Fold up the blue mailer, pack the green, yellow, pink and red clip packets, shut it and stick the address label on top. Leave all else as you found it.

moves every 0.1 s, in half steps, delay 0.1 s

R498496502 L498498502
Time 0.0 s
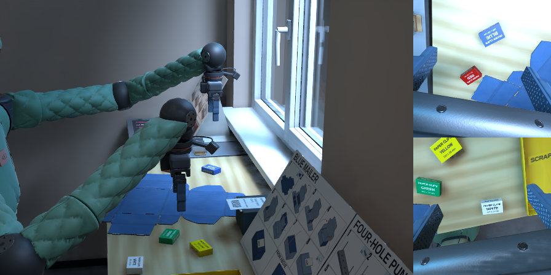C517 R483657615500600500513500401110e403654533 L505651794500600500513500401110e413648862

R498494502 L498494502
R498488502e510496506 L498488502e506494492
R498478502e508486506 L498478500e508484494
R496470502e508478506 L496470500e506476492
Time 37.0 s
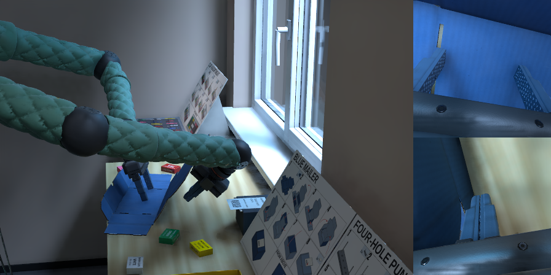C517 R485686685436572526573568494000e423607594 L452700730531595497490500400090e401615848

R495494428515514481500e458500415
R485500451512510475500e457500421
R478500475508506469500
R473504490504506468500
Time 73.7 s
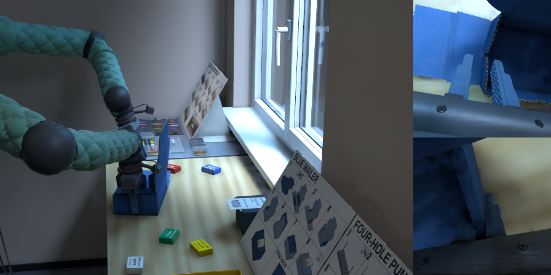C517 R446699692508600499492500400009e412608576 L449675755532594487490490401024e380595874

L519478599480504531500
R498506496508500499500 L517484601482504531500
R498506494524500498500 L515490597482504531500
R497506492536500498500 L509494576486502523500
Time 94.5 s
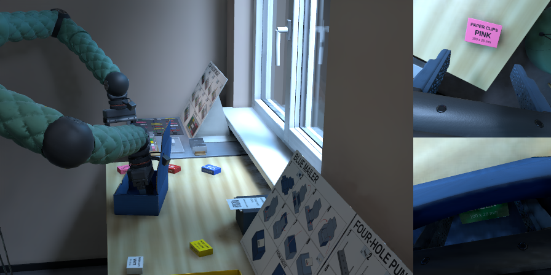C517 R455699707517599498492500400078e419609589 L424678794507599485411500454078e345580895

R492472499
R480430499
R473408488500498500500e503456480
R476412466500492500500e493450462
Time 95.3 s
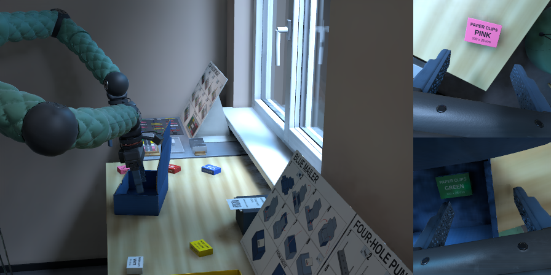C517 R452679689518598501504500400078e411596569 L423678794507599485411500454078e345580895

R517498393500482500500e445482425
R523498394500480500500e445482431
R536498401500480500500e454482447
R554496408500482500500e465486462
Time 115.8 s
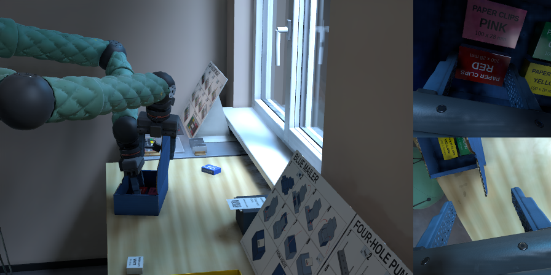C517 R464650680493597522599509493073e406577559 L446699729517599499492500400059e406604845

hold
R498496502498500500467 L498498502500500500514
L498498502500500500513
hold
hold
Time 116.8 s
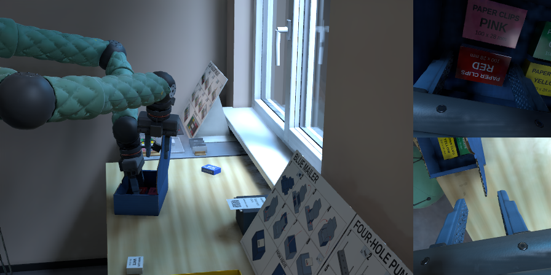C517 R464650680493598521599509493040e406577560 L445697729517599499492500400072e406603846

L485402509498506498500e495450522
L489418517498514498500e488458529
R498498500 L496442526496524498500e478468536
L504464532494532496500e471474542
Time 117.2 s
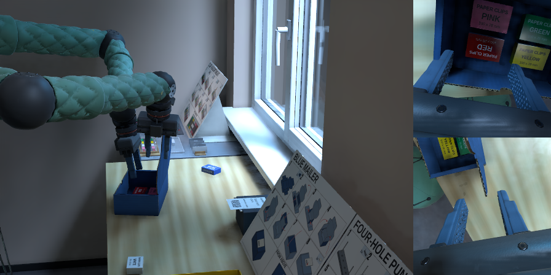C517 R464650680493598521599509493040e406577560 L443678731518598496485499401072e403592854

L508472536492536495500
L507472538492536495500
L507472538492536495500
L507472538492538495500
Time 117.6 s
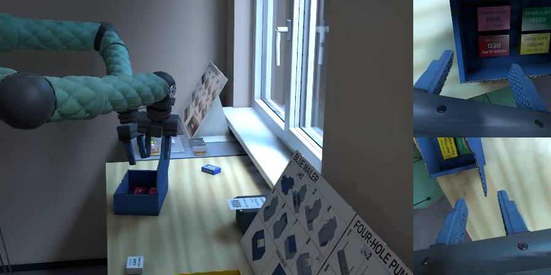C517 R464650680493598521599509493040e406577560 L445672739520597485459494409072e393588865

L507472538492538497500
L509472538492538497500
L510472535492536495500e470480526
L512470533492536495500
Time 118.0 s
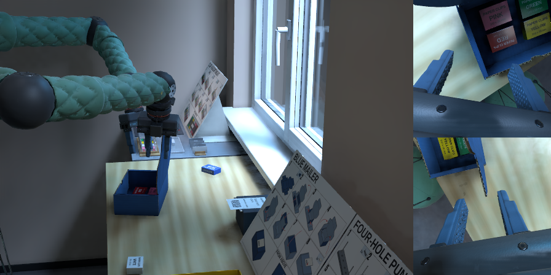C517 R464650680493598521599509493040e406577560 L447667748517595474434491425072e384583874

L514470527494536494500
L518468523494538494500
L521464517492538495500
L525464512492538495500
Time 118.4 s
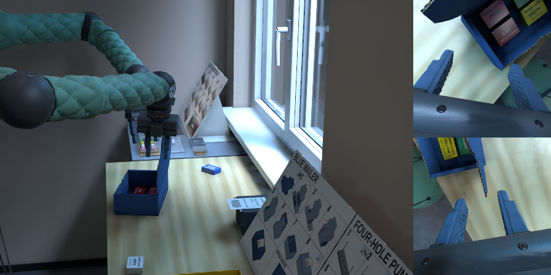C517 R464650680493598521599509493040e406577560 L451660754512593464416490447072e378581878

L529470510492536495500
L531478508492536497500
L535486508494536494500
L539494507494538494500e527510480
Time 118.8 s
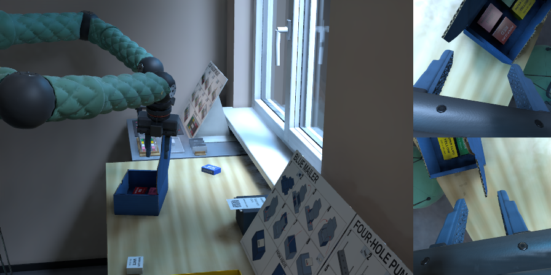C517 R464650680493598521599509493040e406577560 L458655756504590456404491474072e379581878

L539500507492536495500
R496500500502500498500 L538506503492536495500
R492518505502500496500 L530520494494530496500
R489542509500500494500 L521534485496520496500
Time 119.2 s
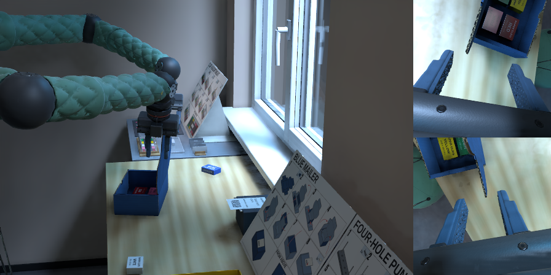C517 R464651680494597521599508493040e406578559 L467656758494587451400494501072e384585873

R491558513 L506550474500510498500
R495558512500500498500e515530521 L498554468e532530468
R496536506 L494534476e524514476
L495510490
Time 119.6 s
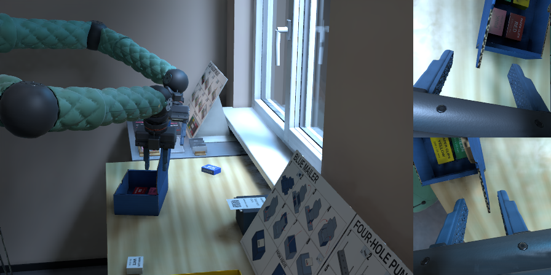C517 R463663683496598521600506493040e407583562 L468667752491587451400494508072e388589869

hold
hold
hold
hold
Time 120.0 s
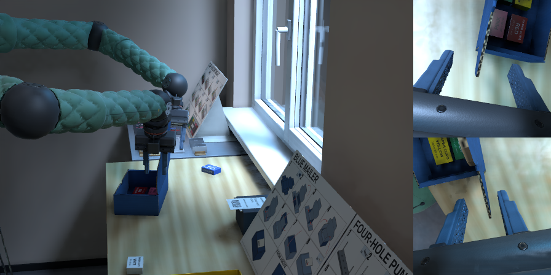C517 R463663683496598521600505493040e407583562 L468668752492587451400495508072e388589869

R500500498
hold
hold
hold
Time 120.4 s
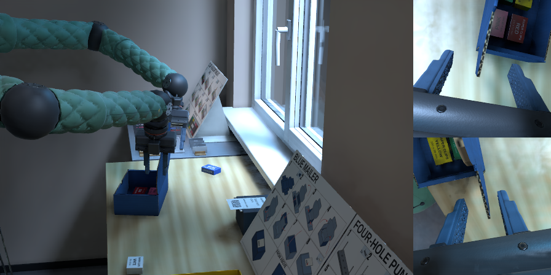C517 R463664683496598521600505493040e407583562 L468668752492587451400495508072e388589869

R498496498500500498460 L498498500500500500460
L498498500500500500460
R498498498 L498498498500500500460
L498496498500500500460
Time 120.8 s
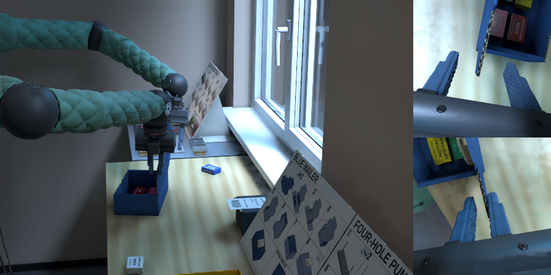C517 R463664683497598521600504493002e407583561 L468668752492587451400495508038e388589869

L498496498500500498462
hold
L498498500500500500500
hold
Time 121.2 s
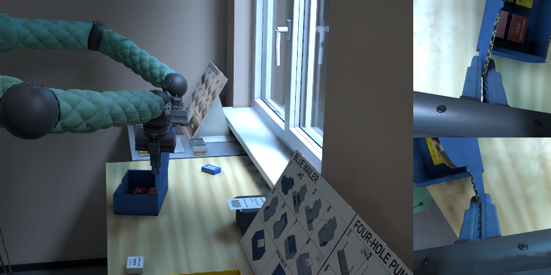C517 R463664683497598521600504493002e407583561 L468668752492587451400495508002e388589869

R494498498500508498500 L494496498500492498500
R484498499500524494500 L486496499500478494500
R478498501499534490500 L478496499499468490500
R476498502499534490500 L476496500499464490500
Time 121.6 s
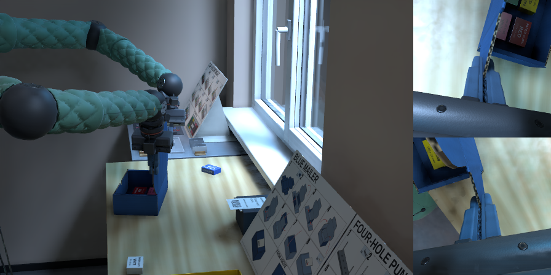C517 R461664683504598520598500478002e406583560 L466668752503587450400500494002e384588873

R478498503499536490500 L478496499497462490500
R480500503501536490500e502502504 L482498497497464490500
R480502503501536492500e502504502 L482500495497466490500
R480500505501536492500 L480500495495464490500
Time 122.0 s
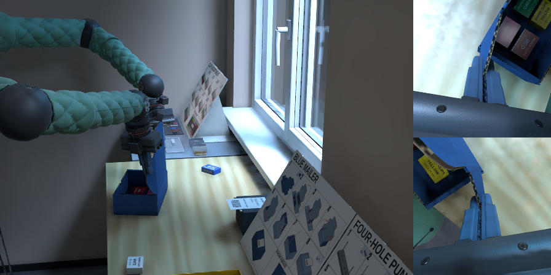C517 R456664684517597518588493453002e404583558 L462668751523585453406507467002e378588877

R480502505503536490500 L480500493495464490500e490514505
R480502507503536490500 L480500493495464490500e492520503
R480502507503536490500 L481502491493464490500
R482502507503536490500 L481502491493464490500
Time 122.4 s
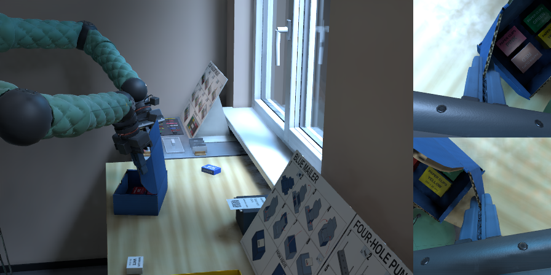C517 R453665686530595514571488430002e405587559 L458669750542581458420512442002e374593879

R483504509505534492500 L483502491493466490500
R485504509505534490500 L483504491493466490500
R485504509507534489500 L485504489491466491500
R487504509507534489500 L485504489491466491500
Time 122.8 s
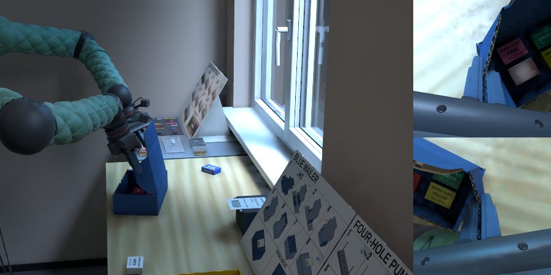C517 R450666688540591509549487414002e406593561 L455670749557575467439513422002e372603879

R487504509507534489500e511528521 L485504487491466491500
R487506511509536489500e512530523 L485504487489464491500
R489504511509536489500e512532523 L487504487489466491500
R489506511509534489500 L489504487489468491500
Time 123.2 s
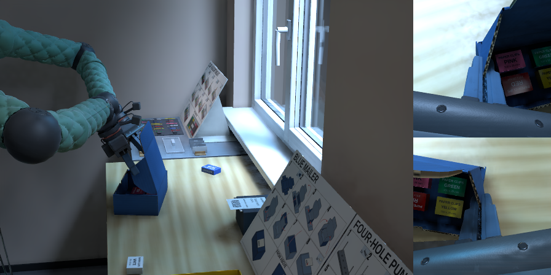C517 R447667691548587503523490403002e408599566 L452671746570568478462510408002e372614875

R489504511511532489500 L491504487487466491500e514550469
R491504513511534489500 L491504487487466491500e516550467
R493504513511532489500 L491504487487468491500e516550463
R493506513513532487500 L491504485485466491500e514554463
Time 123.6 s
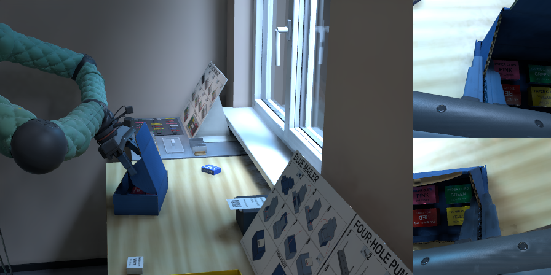C517 R446669694555583497498498400002e409607571 L450673744578562491487502401002e374625869

R491508509511526483500 L491508489487474485500e504550470
R486516503504512474500 L490514495492488476500
R482520501498500468500 L488516501498500468500
R482522497494496466500e499522510 L486518503502504468500
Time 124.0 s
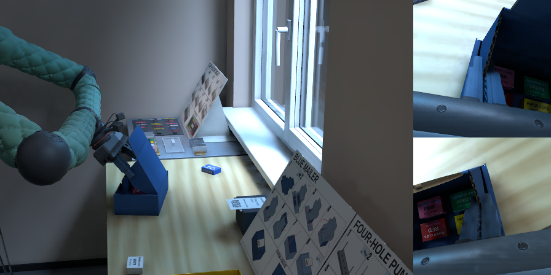C517 R443672695569572494487503401002e409615574 L449676742588547496498496400002e371634866

R484522495492492466500 L488520503504508468500
R486522493488488467500 L490522505508512465500
R488518495488490475500 L492516505508510473500e482510505
Le498502500
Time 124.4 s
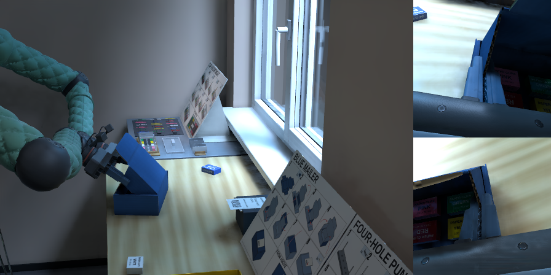C517 R441677694584554494495498400002e409618576 L447680743596525491490502401002e365638867

L498500500502500498500
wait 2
R498498498500500500514
R498498498500500500512
hold
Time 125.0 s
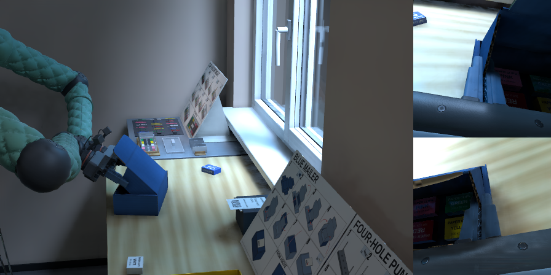C517 R441677694584553494495497400002e409619576 L447680743597524491490503401002e365638867

hold
hold
hold
R478484499
R440462502e504498506
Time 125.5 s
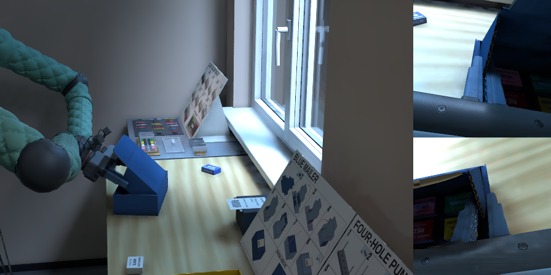C517 R440677694584553494495497400014e409619576 L447680743597524491490503401002e365638867

R431440489500500506500e499484490
R455426463503502518500e485458455
R491420456504504526500e482440441 L498498498500500500500
R524412476504502528500e495428460
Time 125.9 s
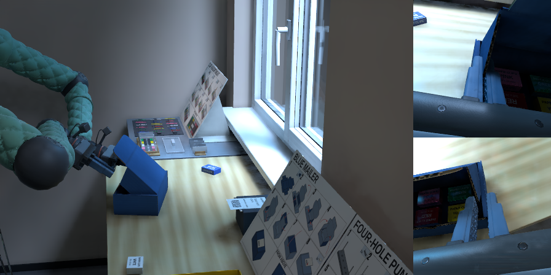C517 R429664690579561494494498400014e407611569 L447680743597524491490503401002e365638867

R539424517504502528500
R534452558504502530500
R511480579504502532500e547500571
R483508575502502534500e541516569
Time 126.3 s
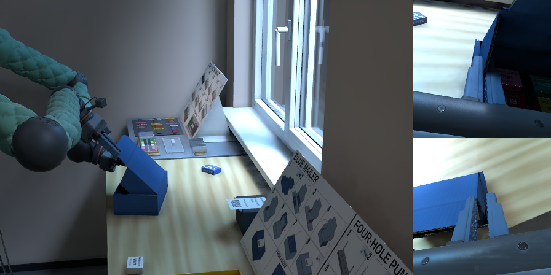C517 R436651696564577496493500400014e414604577 L447680743597524491490503401002e365638867

R467532552502502534500e521530549
R467548520504500532500e497534514
R474554502504500534500e488530495
R488556495502500534500
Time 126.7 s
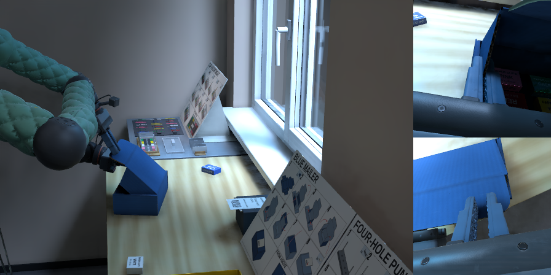C517 R431659706542590497492500400014e416610582 L447680743597523491490503401002e365639867

R500554496502500534500
R512548495504500534500
R514552495502500532500 L500498500500500500500
R508566495502500526500 L498500500500498498500
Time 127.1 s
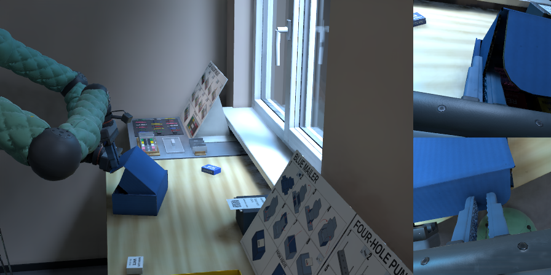C517 R431669706518598499492500400014e413615581 L447681743597523490489503401002e365639867

R502570496501500522500 L496500498500498496500
R502558494501500520500e490526503 L494500494500502494500
R500542496503500514500e494518504 L494500496500504494500
R500532498
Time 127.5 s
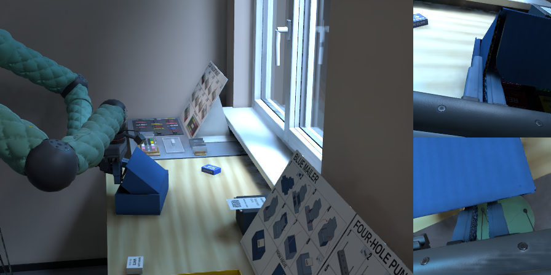C517 R432682706501600500493500400014e411621582 L447681744598520492491503400002e364640866

R500522496 L496498498500502498500
hold
hold
L498496496500502500515
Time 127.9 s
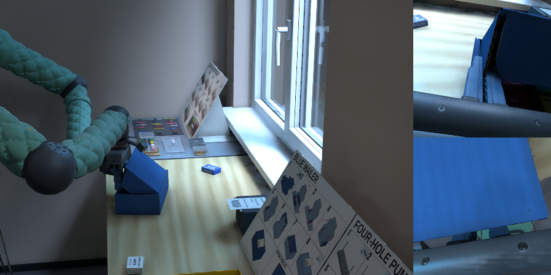C517 R432685706500600500493500400014e411622582 L447682744598519492491503400002e364640866

L496496496500502500512
hold
hold
L492496499500502498500
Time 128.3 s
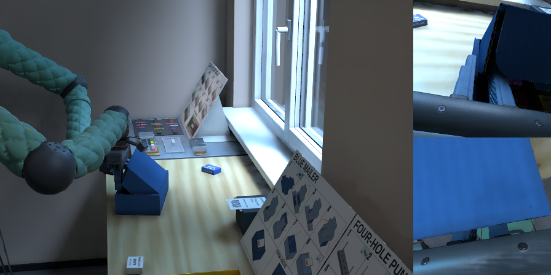C517 R432685706500600501493501400014e411622582 L446682743598520491491503400014e364640867

L456488503e485496511
L418482507e471496520
L419482513e468494524
L443484522500500502500e470486526
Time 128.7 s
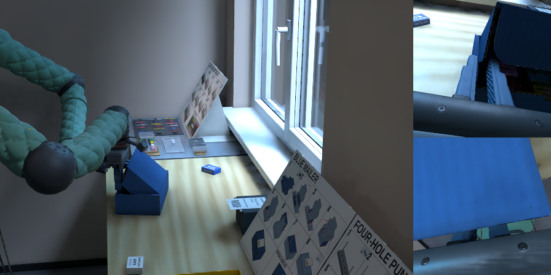C517 R432685706500600500493501400014e411622582 L435679745598519491490503401014e358639871

L474478532499502514500e476460538
L503472538496506526500e485434545
L522466527496508530500e503428538
L533460512496508532500e516432525
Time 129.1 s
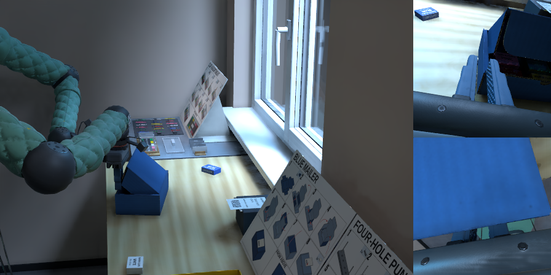C517 R432685706500600500493500400014e411622582 L431675752594532487487499401014e355627879

L538458499496508532500e527436514
L540456495496508532500
L540456495496508532500
L540456495496508534500
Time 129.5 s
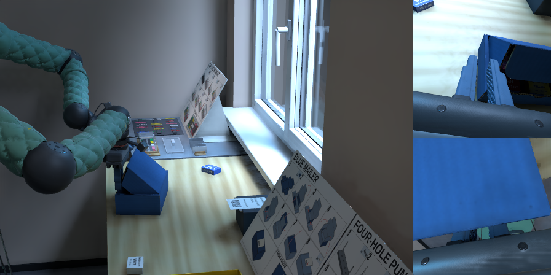C517 R432685706500600500493500400014e411622582 L440666752583553481482492402014e360614882

L540458493496508534500
L537464488494508532500
L534474474494508532500e551458483
L527488458496508532500
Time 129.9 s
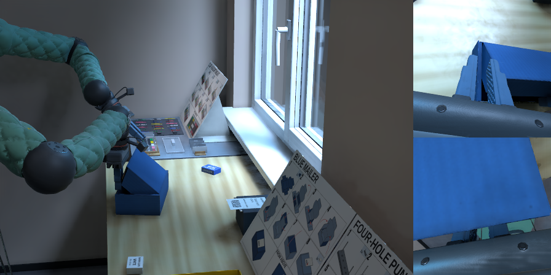C517 R432685706500600500493500400014e411622582 L449658751566570474479484404014e369603880

L520498443498508530500
L510506437498506524500
L488524441497504514500
L467538454e526528470
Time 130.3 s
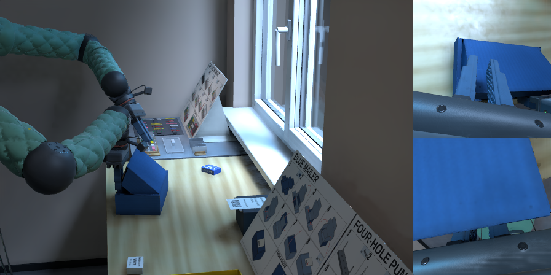C517 R432685706500600500493500400014e411622582 L453659739549581469478477405014e381604872

L462536474500500500500
L469526492
R498510498498500496500 L478520499
R498510498499500490500 L480520499
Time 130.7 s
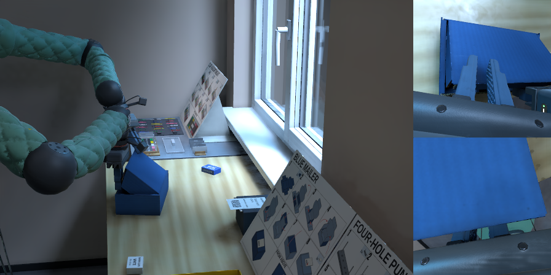C517 R432685706500600500493500400014e411622582 L446666734549581469478477405014e381608871

R498510496499500482500 L482520499
R498510496499500478500 L482520499
R500508496498500476500 L486520499
R498504494498500476500 L486520499
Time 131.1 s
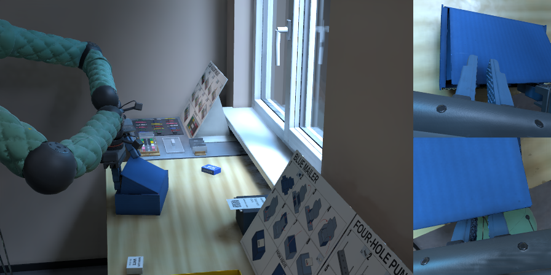C517 R432685706514599499493500400014e410622581 L443671735549581469478477405014e379611871

R481482487495496482500 L488518499
R468460478491488489500e505474492 L490516499
R472456466487480489500e507458484 L488520499
R479466455483474489500 L486528499
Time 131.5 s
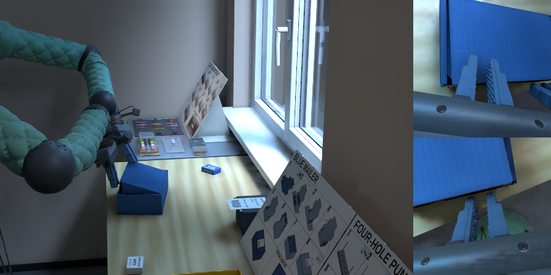C517 R428679703526597496499496400014e411617579 L441675735549581468478477405014e378613871

R483474453481472487500 L484530499
R485476451479472487500 L482526501e498510496
R495480456481472487500 L488512501
R509482461481472487500
